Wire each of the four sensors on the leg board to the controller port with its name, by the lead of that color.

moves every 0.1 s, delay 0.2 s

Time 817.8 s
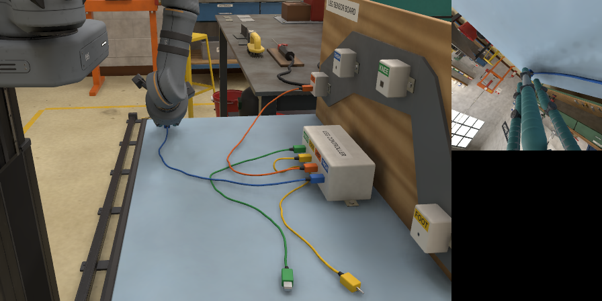C524 R455606547487555583508584446031e471508493

R499504504
R500504501
hold
hold
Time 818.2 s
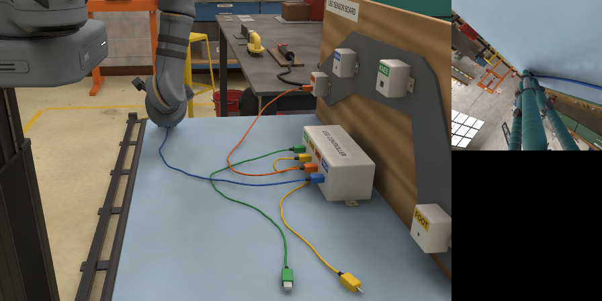C524 R455607549489554583508584446021e469510494

hold
R500503501
R502498500
R505491500
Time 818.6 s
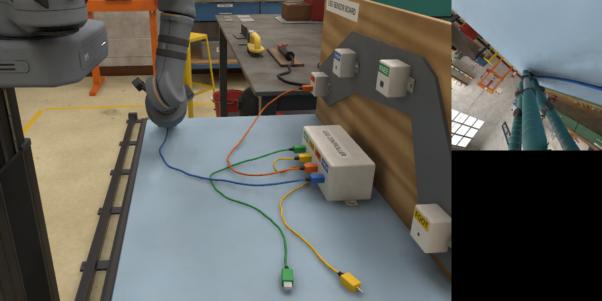C524 R455607549488554583508584447020e469510494

R514481498500504500500
R524475495500509500500
R532474493500514500500
R538476492500518500500
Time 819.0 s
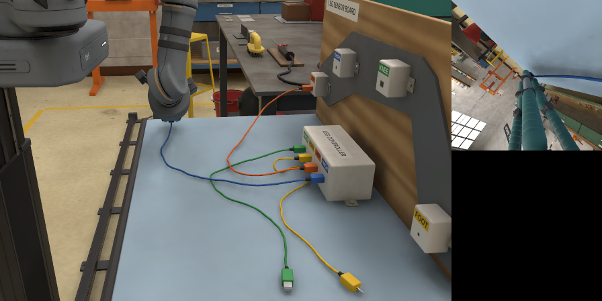C524 R461600548494555583505584445020e470502492

R540479491500519500500
R540480490500520500500
R541481489501520500500
R541483489501520500500
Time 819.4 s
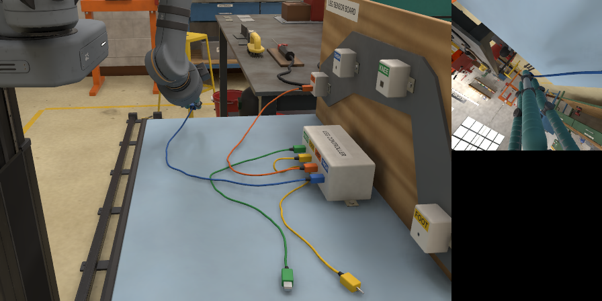C524 R476592544514555582491583446020e470494488

R541483487500520500500
R540483487499519499500
R540483486500519499500
R540484485500520499500
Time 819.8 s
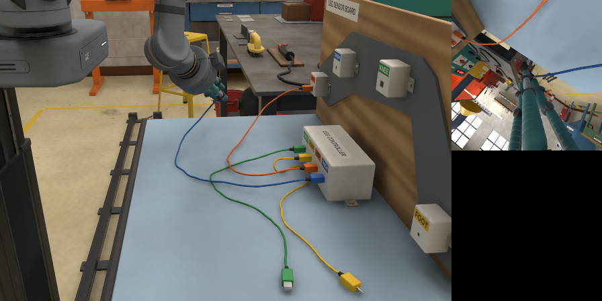C524 R496583538540555573474584452020e466484483

R539483484500520500500
R539482483500520500500
R538482481500520499500
R537482480500519499500
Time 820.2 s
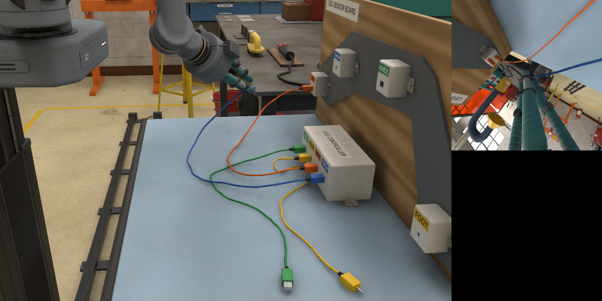C524 R513575530560555559460584462020e464477481

R535481478499519500500
R533480475499520500500
R530479472500520499500
R528478471500520499500
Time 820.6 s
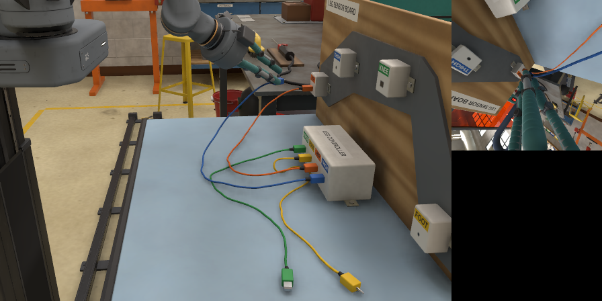C524 R527568522572555541452583473020e463472480

R526477469500520499500
R523479470499519500500
R520486479499515500500
R516494491499511499500
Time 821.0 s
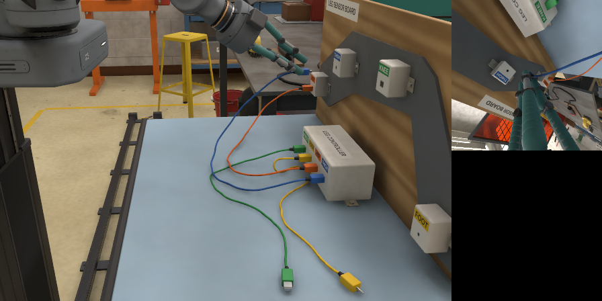C524 R540557507582555516446584490020e463463477

R513498499499506499500
R510499501
R507500500
R504500500
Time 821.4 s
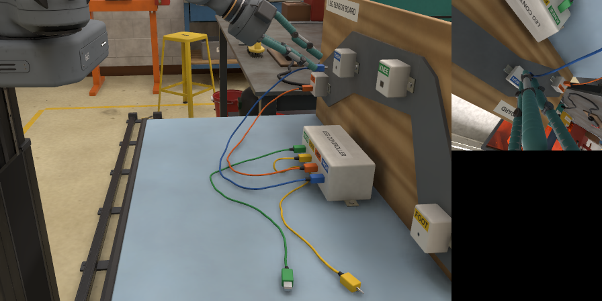C524 R546556505583555507445583495020e466464479

hold
R501500501
hold
hold
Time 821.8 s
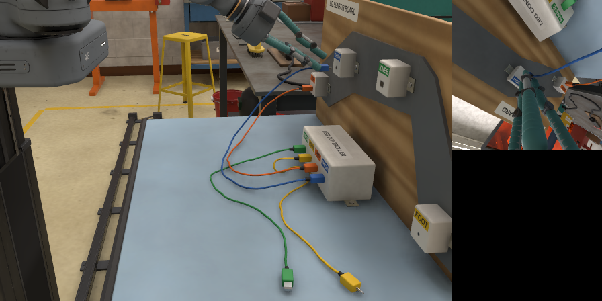C524 R547556505583555507445584495020e466464479

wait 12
R501500500501500500500
R503500501501499500500
R505500501501498500500
R506500501501499500500
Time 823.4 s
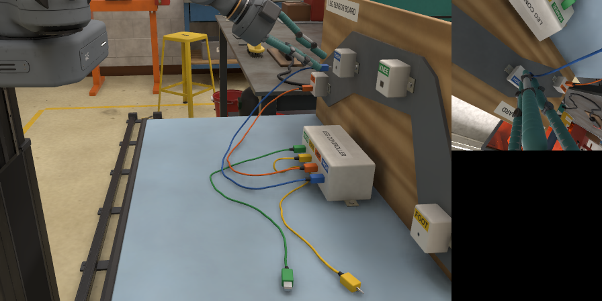C524 R547556505583555507445584496020e466464479

R505500501
R505500502
R506500501
R506500500
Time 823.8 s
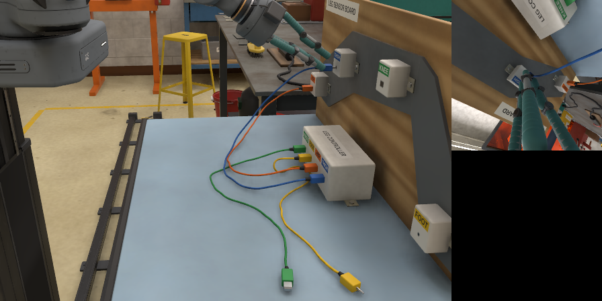C524 R549556506583555509445584496020e468465478

R508499500
R510499500
R511499500
R513499500
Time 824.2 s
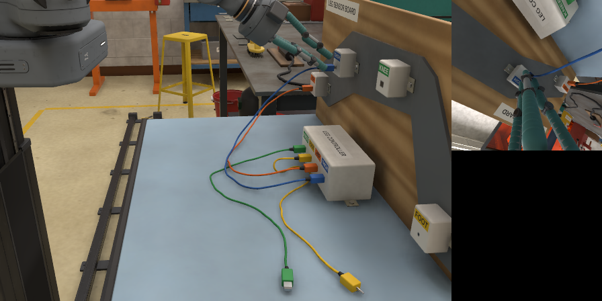C524 R550556506583555509445583496020e469465478

R515499500
R516499500
R518499500
R519499500
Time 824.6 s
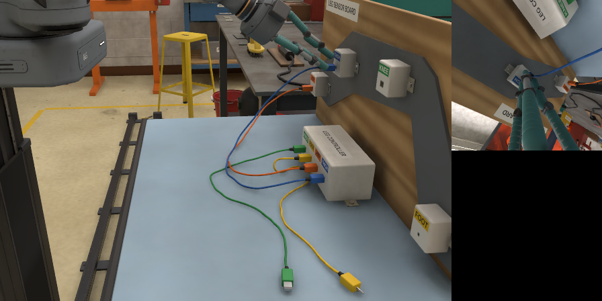C524 R551556506582557509443582495020e470464477

R503501500500500500500
R503500500500500498500
hold
hold
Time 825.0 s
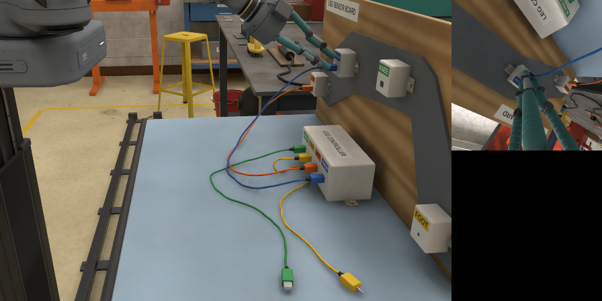C524 R552556506582557509443582495020e470464477

R503500500
hold
R503499500
R501499499500500498500
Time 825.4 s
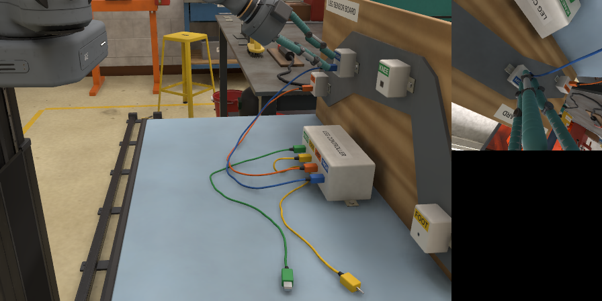C524 R552556506582556509444583495020e470465478

R499499499
hold
hold
hold
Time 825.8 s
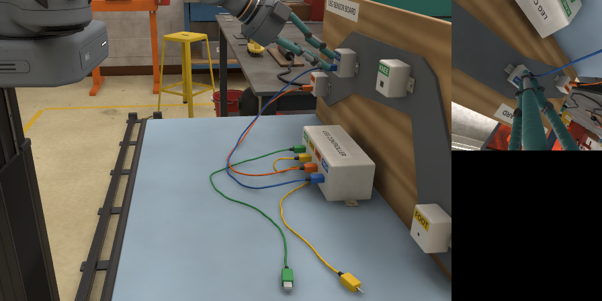C524 R552556506583555510445584495020e469465478

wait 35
R500500500500500500500
hold
hold
hold
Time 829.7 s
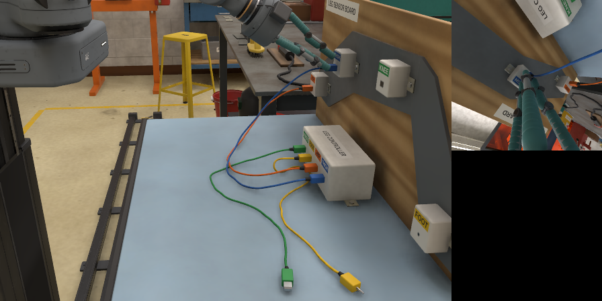C524 R552556506583555510445584495020e469465478

R499500500500500500510
R500500500500500500508
hold
R500500500
R499499500
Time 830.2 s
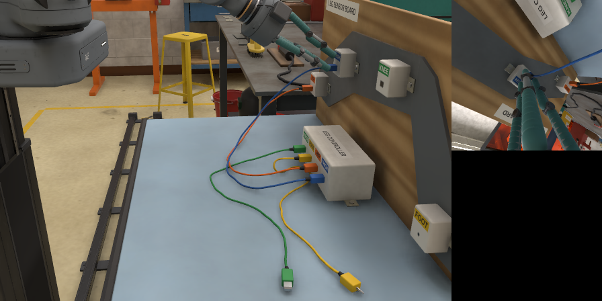C524 R552556506583555510445584495028e469465478

R496494499
R492488496500501500504
R486481487500504500500
R482475477500507499500
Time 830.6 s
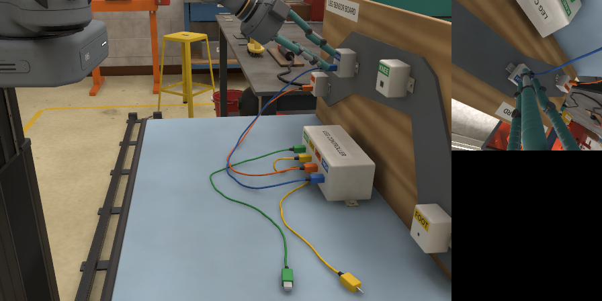C524 R551554506583555510445584495028e469464477

R484482464500510499500
R489493453500513500500
R495504448500514500500
R498511448499514499500
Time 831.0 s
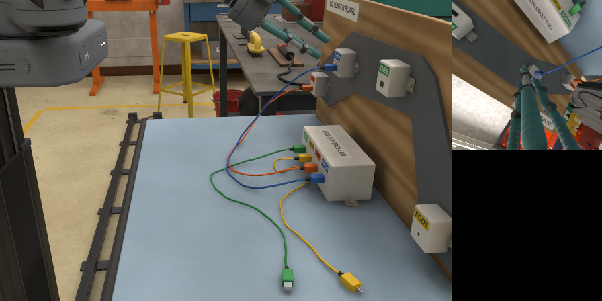C524 R543546491584554498446584504032e461455471

R498516449499515499500
R497518450500515500500
R497519450500515500500
R498521451499514500500
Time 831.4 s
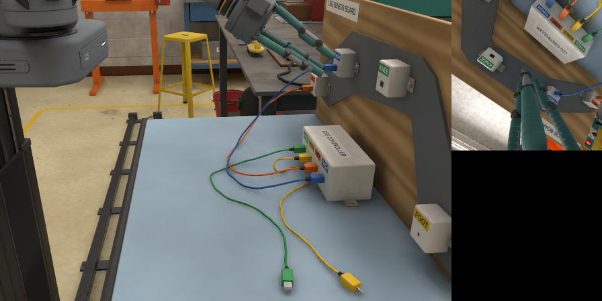C524 R542552468582554480448584515032e463459467

R498522452499514500500
R497523452499514499500
R496524453499514499500
R495525453500514500500
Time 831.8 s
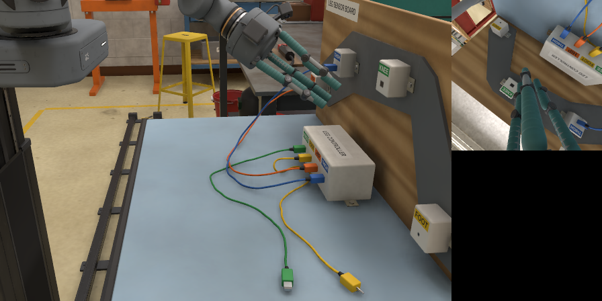C524 R541562447576553462453585525032e470467464

R495526454500514500500
R494527455499514500500
R493528456499515500500
R493529456500514500500
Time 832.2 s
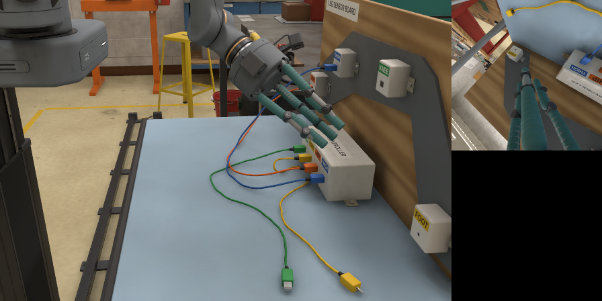C524 R539572429568553449459585533032e475475461

R493530458500514500500
R492532458499514500500
R493535462499513500500
R494537466500513499500
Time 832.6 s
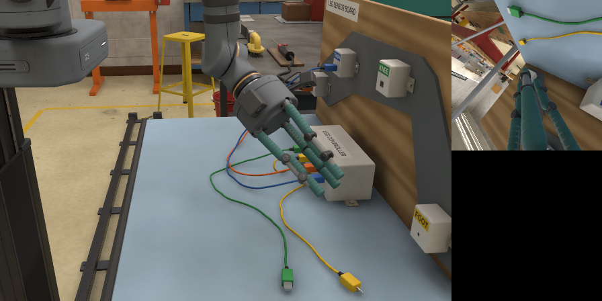C524 R536587407553552433468586541032e485491453

R497530477500511499500
R499521489500508500500
R501512496
R502506497
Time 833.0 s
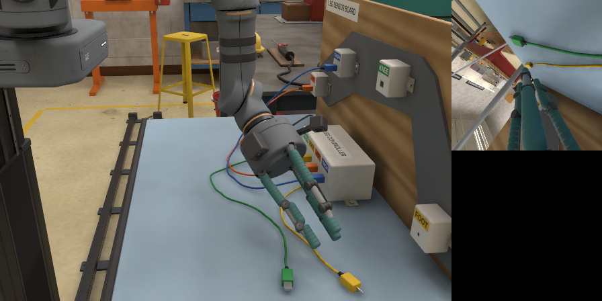C524 R534599397542551425476586545032e490503449

hold
R501500499
hold
hold
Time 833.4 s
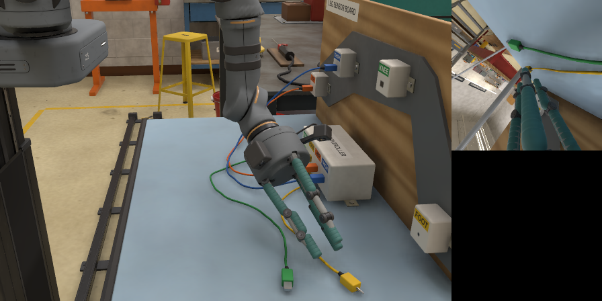C524 R535601395541551424476586545032e492507448

hold
R506507491
R512512483
R512513482500500501500
R509510485500499501492e499512487
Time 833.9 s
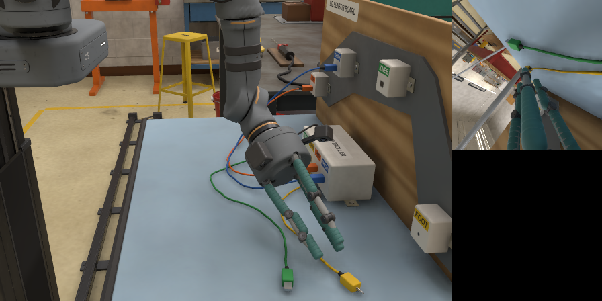C524 R536602394541551424476586545032e493508447

R506507490500499500500
R503505493500500499468
R502504496
R500504499
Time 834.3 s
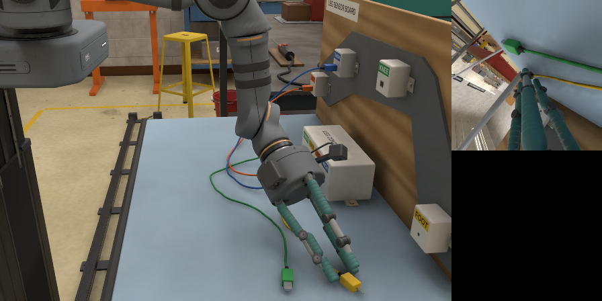C524 R540607387541551424475586545023e493514441

R500504499
hold
hold
hold
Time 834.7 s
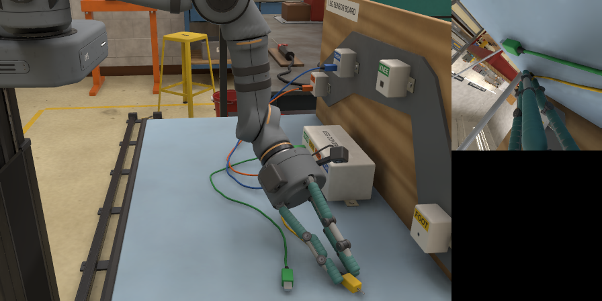C524 R541608387541550424476586544020e493514441

R500502499
R500500499501499500500
R501495499501495500500
R501490499500491500500
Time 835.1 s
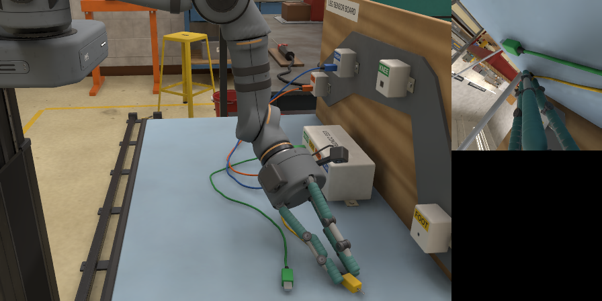C524 R541608387541551424476586545020e493514440

R501486500500486500500
R502486500500483500500
R503486500500482500500
R505487501500481500500
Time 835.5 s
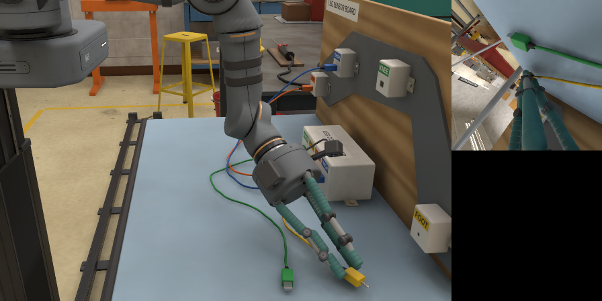C524 R541604386550551430470586541020e489509436

R506487502501480500500
R506488502501480500500
R507488502501480500500
R508489503500481500500
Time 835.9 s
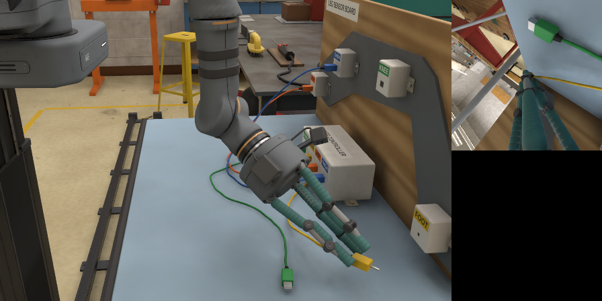C524 R543597387570551449459586530020e479501423

R508490504500481500500
R508491506501480500500
R506495507501480500500
R505500507501480500500
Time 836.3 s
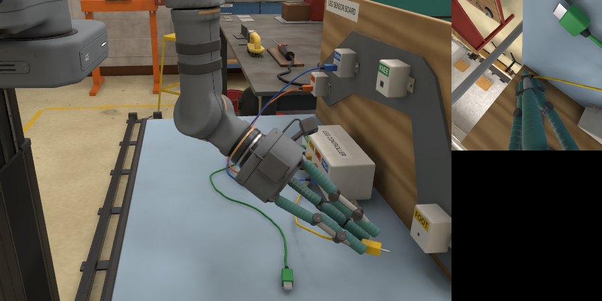C524 R546593388580551468452586518020e475498414

R508501505501481499500
R511501502500481499500
R510501501500485500500
R507500500500489500500
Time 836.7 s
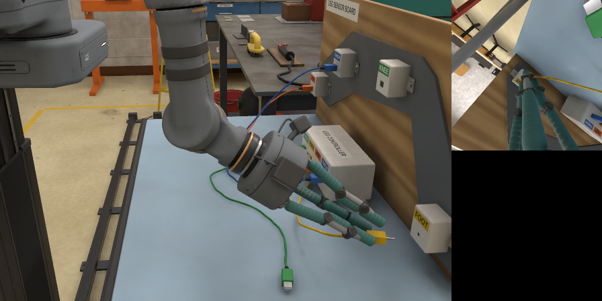C524 R549592391586551496449586503020e470499399

R507500500
R508500500
R507500501
R505500500500500500500
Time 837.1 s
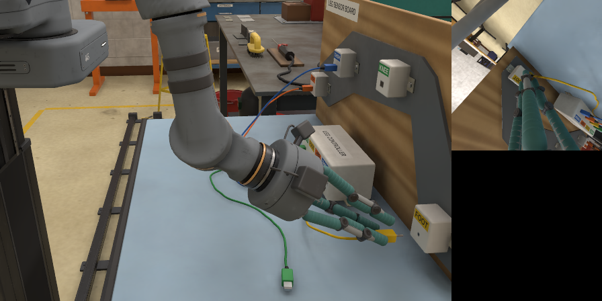C524 R552592391586551507449586496020e470500395

hold
hold
hold
hold
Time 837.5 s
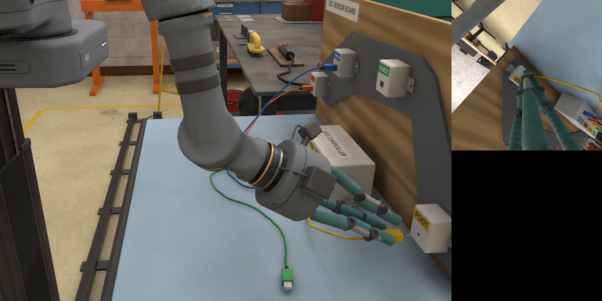C524 R555592391586551507449586496020e471500396

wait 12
R501500501
R503500502
R504501503500499501500
R504502502
R505501502
